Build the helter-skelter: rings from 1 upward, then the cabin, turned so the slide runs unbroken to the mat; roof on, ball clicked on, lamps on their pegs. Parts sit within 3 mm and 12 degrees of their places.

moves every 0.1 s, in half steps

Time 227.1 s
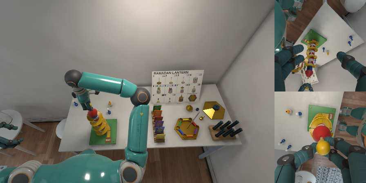C555 R429672348498600500520500402003t500490644i512515646m488505645e500638338 L351669307533591526440499580064t500541645i512460646m488460647e297664247

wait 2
R500502500
R498506500499500498500
R496510499e494496499
R496512499499500498500e497492495
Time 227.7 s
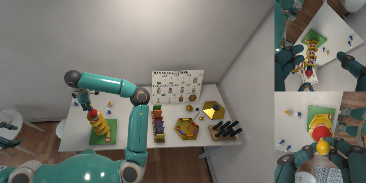C555 R429674348499600499520499402003t500490644i512515646m488505645e499638338 L351669307533591526440499580064t500541645i512460646m488460647e296664247

R498512500e497494497
R498512500499498498500e499496498
R496510499499498498500e494496499
R496510499e496500501
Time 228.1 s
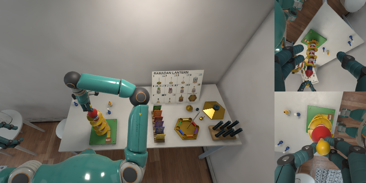C555 R428676348501600498521498402003t500490644i512515646m488505645e499637337 L351669307533591526440499580064t500541645i512460646m488460647e296664247

R498512500500500498500e493502502
R498512500500500498500
R498512500
R500510500
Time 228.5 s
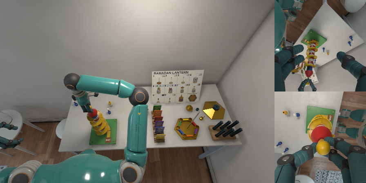C555 R428679348502600498521498402003t500490644i512515646m488505645e498638338 L351669307533591526440499580064t500541645i512460646m488460647e296665247

R500512500
R500512500i500486494
R498510500
Rt500507497
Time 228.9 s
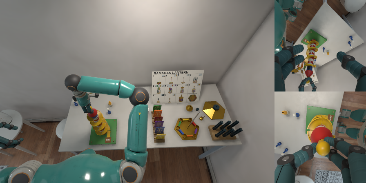C555 R428681348502600498520498402003t500490644i512515646m488505645e499639339 L351669307533591526440499580064t500541645i512460646m488460647e296664247

R500504500t500508497i500486494m500501501
Rt500510496i500485494m500500501
Rt500512495i500484493m500499500
R500504500t500517491i500481491m500495498
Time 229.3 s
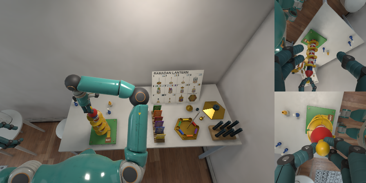C555 R428681348502600498521498402003t500490645i512514645m488504646e499639339 L351669307533591526440499580064t500541645i512460646m488460647e296664247

R500508500t500523487i500476488m500490495
R500510500
R498510500m500491496
R498512500m500492497
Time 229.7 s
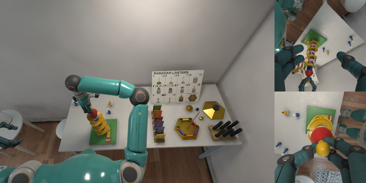C555 R428681348502600499520498402000t500491644i512514645m488503645e499639339 L351669307533591526440499580064t500541645i512460646m488460647e296664247

Ri500476488m500493497
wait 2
R498506500
R498502500
R499498498
R499496498
hold
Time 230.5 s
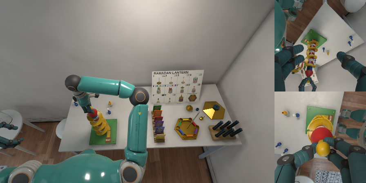C555 R428681348502600498520498402001t500491644i512514645m488503645e499639339 L351669307533591526440499580064t500541645i512460646m488460647e296665247

R499496498
hold
hold
R500500500
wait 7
R498498500t500516492i500482492m500495498 L506520528500494502500t500495500i500505500m500505500
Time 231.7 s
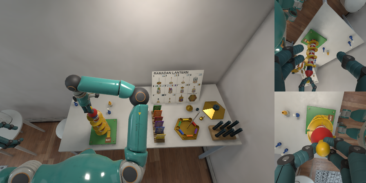C555 R428681348502600498521498402001t500491644i512514645m488503645e499639339 L351669307533591526440499580064t500541645i512460646m488460647e296664247

R498496500t500505498i500495498m500498499 L511540558497488503500
Rt500499500i500501500m500501500 L516558586495482503500t500495500m500505500
Rt500498500i500502500m500502500 L519568601497480505500t500495500i500505500m500505500
Rt500497500i500502500m500504500 L520574607497478505500t500495500
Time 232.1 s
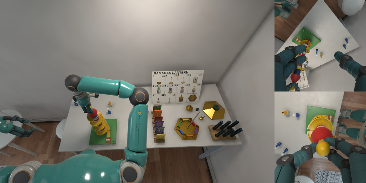C555 R428681348502600498521498402005t500489644i512517646m488504646e498639339 L354680323527593526431499573054t500536645i512465646m488465647e296659255

Rt500496500i500503500m500506500 L522574608497478505500t500497500
Rt500485500i500514500m500518500 L522574608497476505500t500493499i500505499m500506499
Rt500480501i500523500m500528500 L521574610497476505500t500500501i500501500m500501500
Ri500518501m500530500 L521574612495476503500t500501500
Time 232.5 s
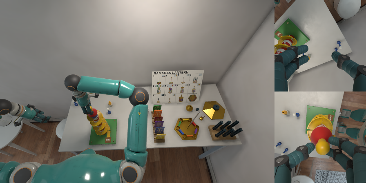C555 R428681348502600498521498402030t500477645i512528646m488518646e498639339 L358696346519594527420499561044t500530645i512469646m488470646e298656276

R500496500i500507501m500516501 L521574612495478503500e525502609
R502470499i500497500m500504500 L521576612497478505500e534504609
R506442501m500498501 L521572610497476505500m500499500
R513420507500502500500e497452468 L521574610495476503500i500499500
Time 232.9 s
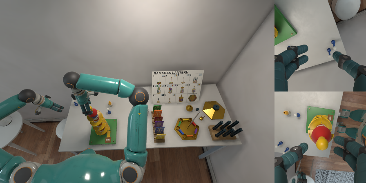C555 R428674348502600498520498402050t500467645i512534647m488534646e498636337 L363712369513596525412500547048t500533645i512468646m488468647e305657300

R525426516498506500500e504454468 L521576612495476503500
R549478534500516500500e536490488 L521574612495476503500
R572544552500522500500e566528508 L521574612495478503500
R584582563500524500500e577544512 L522576614495478503500
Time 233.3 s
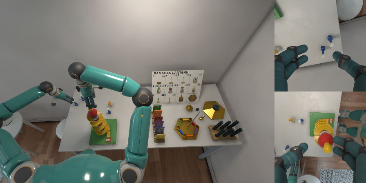C555 R438670355501600498511498401049t500467645i512533646m488533647e505634334 L367729393507597522405500532049t500533645i512468646m488468647e318664321

R582586561502524500500e576546508 L521576612495478503500
R577582557502524500500e569546504 L519574603498478501500
R577580555502524500500e564542499 L515576592498480501500
R579584558502524500500e560546498 L510572570498488501500
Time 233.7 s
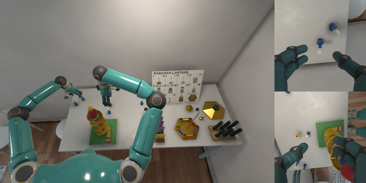C555 R455688368501600498492498400049t500467645i512533646m488533647e520644335 L371746414503598518402500517049t500533645i512468646m488468647e338676337

R579582558502524500500e555542495 L509556547500494500500
R579586558502524500500e548542497 L503536521
R579582558502524500500e545548494 L500508508
R579584558502524500500 L500500502
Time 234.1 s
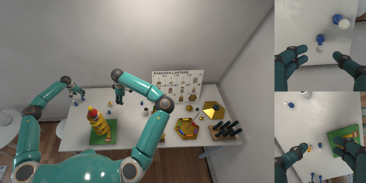C555 R473706380500600499475499403049t500467645i512533646m488533647e531653334 L372753421502598518401500515049t500533645i512468646m488468647e346682341

R579588558502526500500
R580584560502526500500
R578584560501524502500
R579586558504524501500
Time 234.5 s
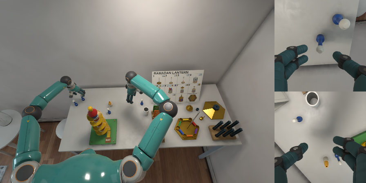C555 R490725393499600499457499410049t500467645i512533646m488533647e536664334 L372753421502598518401500515049t500533645i512468646m488468647e346683341

R579586558504524501500e504538507
R573588556502522500500
R561588554502520500500
R536582539502514500500
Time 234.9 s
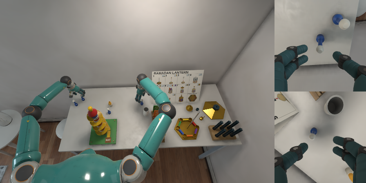C555 R506744405499600500442500418049t500467645i512533646m488533647e536674337 L372754421502598518401500515049t500533645i512468646m488468647e346683341

R510564525502508500500
R499536514
hold
hold
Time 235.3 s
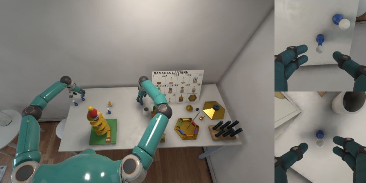C555 R508753409499600501439500420049t500467645i512533646m488533647e533679339 L372753421502598518401500515049t500533645i512468646m488468647e346683341

hold
R497528503t500503500i500497500m500496500
R496556507t500505500i500495500m500495500
R494568507m500495500e481532512
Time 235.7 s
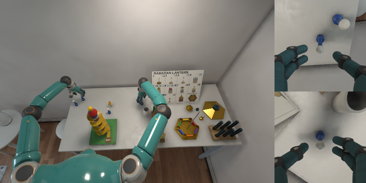C555 R507759409499600501440500420045t500469645i512531646m488530647e531683340 L372754421502598518401500515049t500533645i512468646m488468647e346683341

R497560505t500505500i500495500m500495500
R500552502t500505500i500495500m500495500
R500542500t500505500m500495500
R500534500t500505500i500496500m500495500
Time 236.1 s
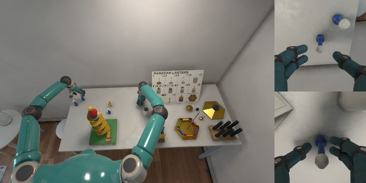C555 R507770410499600501440500420033t500475645i512525646m488525647e529688341 L372753421502598518401500515049t500533645i512468646m488468647e346683341

R500526500t500505500i500496500m500495500
R500514500t500505500i500496500m500495500
Rt500505500i500496500m500495500
Rt500505500i500496500m500495500
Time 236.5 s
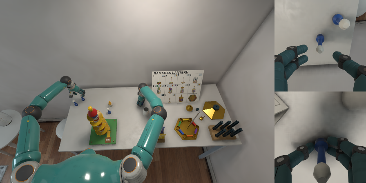C555 R507774410499600501440500420023t500481645i512521646m488519647e528691342 L372753421502598518401500515049t500533645i512468646m488468647e346683341

Rt500505500i500496500m500495500
Rt500499500i500496500m500499500
Rt500502499i500499500m500498499
Rt500506498i500497499m500495498
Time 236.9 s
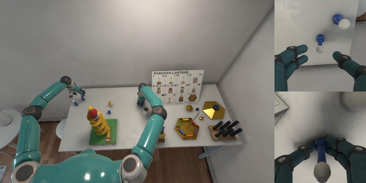C555 R507774410499600501440500420020t500481646i512519647m488517647e528691342 L372753421502598518401500515049t500533645i512468646m488468647e346683341

Rt500510496i500495498m500493497
hold
Rt500509497i500494498m500493498
R500494500i500493498
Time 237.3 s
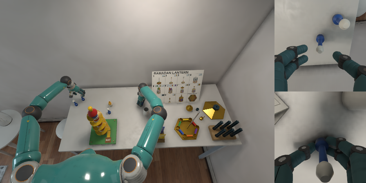C555 R507774410499600501440500420017t500484645i512519646m488517646e528691342 L372754421502598518401500515049t500533645i512468646m488468647e346683341

R500466500
R500430500
R497400497500498500500e518440492
R484392488500490500500e517434490
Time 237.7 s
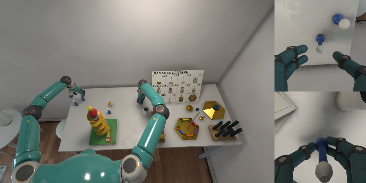C555 R507760410499600502440501420017t500484645i512519646m488517647e531683340 L372753421502598518401500515049t500533645i512468646m488468647e346683341

R453416466500472500500
R418450446500454500500
R401482433498444500500
R395492430498442500500e491486504
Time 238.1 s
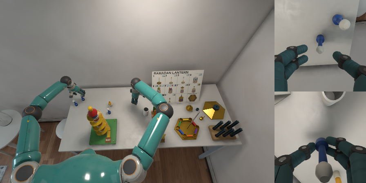C555 R491748400498600502466501406017t500484645i512519646m488517647e533675338 L373754421502598517401500515049t500533645i512468646m488468647e346683341

R394500427500442500500e481490512
R393502429500442500500e474494514
R393504429498440500500e467502519
R395506430498442501500e458502521
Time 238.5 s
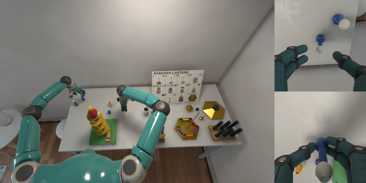C555 R468748385499600501510501400017t500484645i512519646m488517647e528673341 L372753421502598518401500515049t500533645i512468646m488468647e346682341

R402530429500450502500e453512524
R411548432500462500500
R437560444498478500500
R463550466500490502500
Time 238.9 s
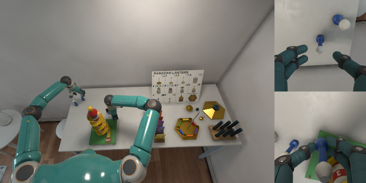C555 R450757371499600500538501407017t500484645i512519646m488517647e518678346 L372754421502598518401500515049t500533645i512468646m488468647e346683341

R483532484
hold
hold
hold
R502502500
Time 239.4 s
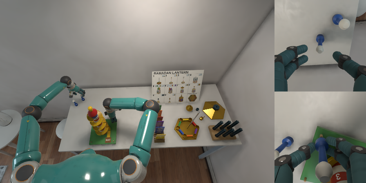C555 R448761369498600500539501408017t500484645i512519646m488517647e516680347 L372753421502598518401500515049t500533645i512468646m488468647e346683341

R504506501499500498500
R504510501
R502512500499500498500
R504512501499500498500
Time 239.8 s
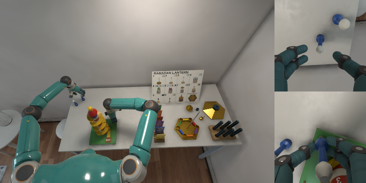C555 R448763369500600499539499408017t500484645i512519646m488517647e516681347 L372754421502598518401500515049t500533645i512468646m488468647e346683341

R504510501
R502510500500500498500
R500512500
R500512500
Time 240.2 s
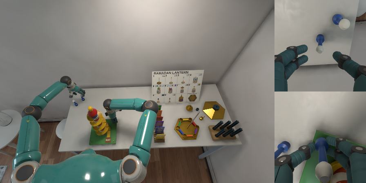C555 R449766369501600499539499408017t500484645i512519646m488517647e515683347 L372753421502598518401500515049t500533645i512468646m488468647e346683341

R500512500
R500512500
R500512500
R500510500
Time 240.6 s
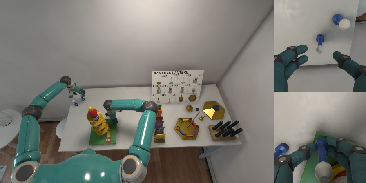C555 R449768369501600499539499408017t500483645i512519646m488516647e515684347 L372754421502598518401500515049t500533645i512468646m488468647e346683341

R500508500
hold
hold
hold
R500504500t500504499i500496499m500497499 L501528506t500495500i500505500m500505500
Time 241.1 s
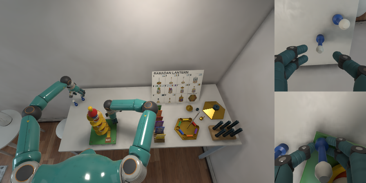C555 R449769369501600499539499408017t500484645i512519646m488516647e515685347 L372753421502598518401500515049t500533645i512468646m488468647e346683341

R500506500t500499500i500499500m500499500 L500554510
Rt500498500i500502500m500502500 L500566510m500505500
R500504500t500497500i500503500m500503500 L498560508t500496500i500505500m500505500
R500502500t500496500i500504500m500505500 L499554504t500496500i500504500m500505500
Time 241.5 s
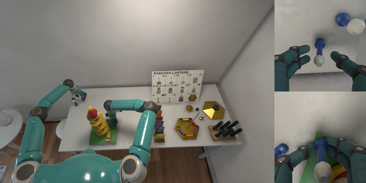C555 R449769369501600499539499408020t500481645i512520646m488517646e515685347 L372766423502598517401500515039t500529645i512473646m488473647e351691342

R500496500t500491500i500509500m500510500 L500544500t500496500i500504500m500505500
R502476500t500486500i500517500m500518500 L500532500t500496500i500504500m500505500
R504452501i500513500m500514500e505466497 L500524500t500496500i500504500m500505500
R503432503i500506500m500508500 L500512500t500496500i500504500m500505500
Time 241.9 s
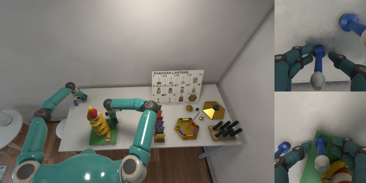C555 R449764369501600499539499408046t500469646i512533646m488531646e516681347 L372774423502598517401500515029t500524645i512477646m488479647e354695342

R503420505m500501500 Lt500496500i500504500m500505500
R503410503i500498500 Lt500496500i500504500m500505500
R501404506498504500500 Lt500496500i500504500m500505500
R493420521497520503500 L500500500t500496500i500504500m500505500
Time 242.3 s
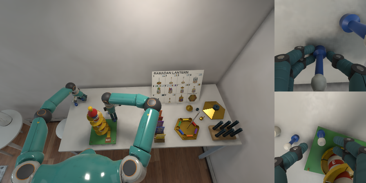C555 R449745370500600499538499407049t500467645i512533646m488533646e518672345 L372774423502598518401500515020t500520645i512481646m488483647e354696342

R484446539498540510500e492476500 Lt500501500i500501500m500500499
R475486552499556514500e486496505 Lt500497499i500502499m500502499
R470522557500564516500 Lt500493498i500504499m500504498
R466546556502562517500 Lt500490497i500505498m500506498
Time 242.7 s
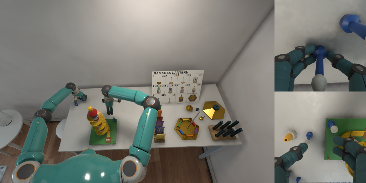C555 R445740380491600499501499400049t500467645i512533646m488532646e515671346 L373774422502598518401500515019t500519645i512482646m488484646e353696342

R465556551505556515500
R471556536504540509500 Li500507498m500507498
R479550520503520505500 Lm500508498
R488530507
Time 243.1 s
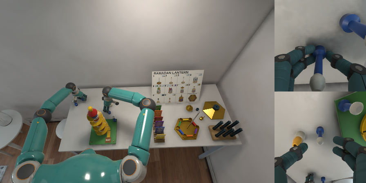C555 R438751388484599505471500404049t500467645i512533646m488532646e511679348 L372774423502598518401500515017t500518645i512482646m488485646e353696342

R496512501501502502500 Lm500507498
hold
R500500500500500500500
hold
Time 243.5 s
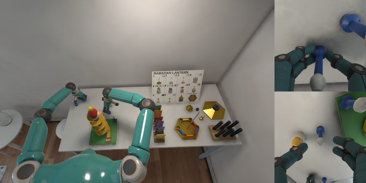C555 R438753389483598506470501404049t500467645i512533646m488532646e510680348 L373774423502598518401500515017t500518645i512483646m488485647e353696342

hold
L500468500
L500430500
L500400498
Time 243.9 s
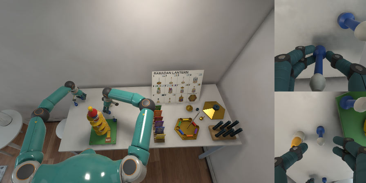C555 R438753389483598506471501404049t500467645i512533646m488532646e510680349 L372767423502598518401500515017t500518645i512483646m488485647e351691342

L507398489500506500500
L525416463500524500500
L543446432498540501500
L554476412498552501500
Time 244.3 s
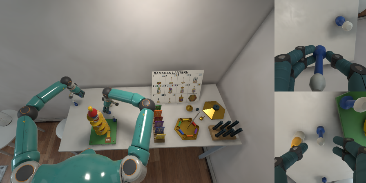C555 R438753389483598506471501404049t500467645i512533646m488532646e510680348 L378750415504598517405499530017t500518645i512483646m488485647e341679339

L562492406500558500500e451474474
L565502400498560500500e462482477
L565504400498562500500e473490483
L567506401498562500500e480494487
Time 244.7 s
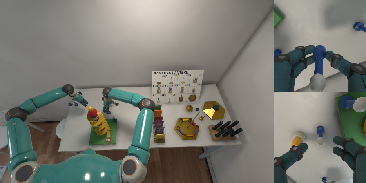C555 R438753389483598506471501404049t500467645i512533646m488532646e510679348 L391748394511598514427498568017t500518645i512483646m488485647e332675334

L567512401498560500500e489500493
L565526407498552500500e500508500
L564548412498542500500e510522509
L551558434498526500500e516528512
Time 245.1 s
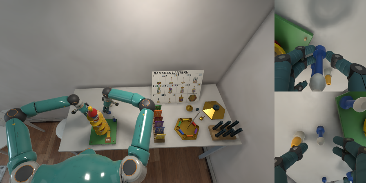C555 R438753389483598506471501404049t500467645i512533646m488532646e510680348 L405754373515598509458499591017t500518645i512483646m488485647e332676334

L534554459499512498500
L517534481
R500500500 L506514493
hold
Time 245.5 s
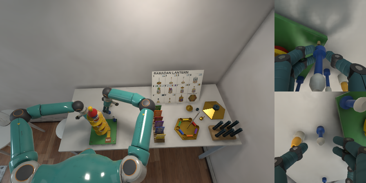C555 R438753389483598506471501404049t500467645i512533646m488532646e510679348 L410761367517598507463500593017t500518645i512483646m488485647e334681335

hold
L500502500
L498506500498500501500
L497510497495500503500
L497510497495500503500
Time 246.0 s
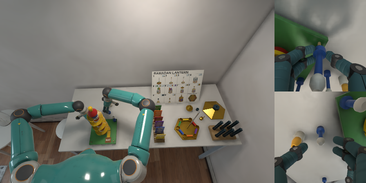C555 R438753389483598506471501404049t500467645i512533646m488532646e510679348 L409763366516599505463501593017t500518645i512483646m488485647e334681336

L496510499497500503500
L498512500
L499512498498500501500
L499512498
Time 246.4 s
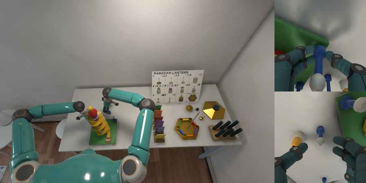C555 R438753389483598506471501404049t500467645i512533646m488532646e510679348 L409765366514599503463502593017t500518645i512483646m488485647e335683336

L500512500
L500512500
L500512500
L500512500
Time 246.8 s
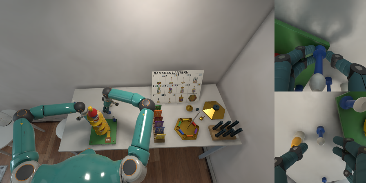C555 R438753389483598506471501404049t500467645i512533646m488532646e510679348 L409768366514599503463503593017t500518645i512483646m488485647e335684336

L500510500
hold
hold
R495528503t500502500i500499500m500499500 L500504500m500505498
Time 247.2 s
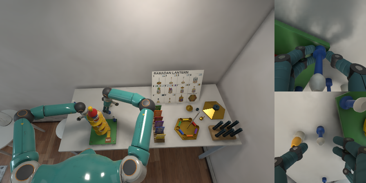C555 R438753389483598506471501404049t500467645i512533646m488532646e510679348 L409768366514599503463502593017t500518645i512482646m488485647e336685336

R491554504t500505500i500495500m500495500e485526505 Lt500497499i500503499m500502499
R491566502e483530504 Lt500501500i500499500m500499500
R495558503t500505500i500495500m500495500 L500502502t500502500i500498500m500498500
R500552500t500505500i500495500m500495500 L500500502t500503500i500497500m500497500
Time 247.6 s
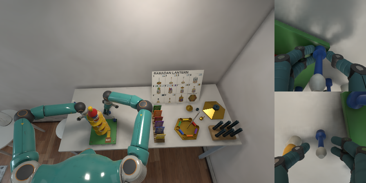C555 R436765389483598506471500404040t500471645i512528646m488528646e507686349 L409769366514599503463503593020t500519645i512481646m488484647e336685337

R500544500t500505500i500495500m500495500 L500494500t500504500i500496500m500496500
R500532500t500505500i500495500m500495500 L500470502t500509500i500489500m500488500
R498524500t500505500i500495500m500495500 L498442501t500512500i500487500m500485500
R500514500t500505500i500495500m500495500 L495420503i500490500
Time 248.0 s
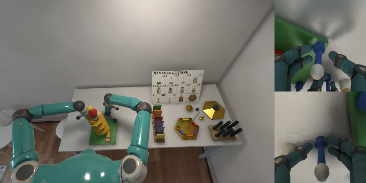C555 R436773389483598506471501404029t500477645i512523646m488523646e506690349 L409763366514599503462502593036t500527645i512473646m488475647e335681336

Rt500505500i500495500m500495500 L495404505m500493500e492444492
Rt500505500i500495500m500495500 L489392510500500502500e492440490
Rt500505500i500495500m500495500 L477394519500496502500e487444485
Rt500499500i500495500m500495500 L445432542499490504500
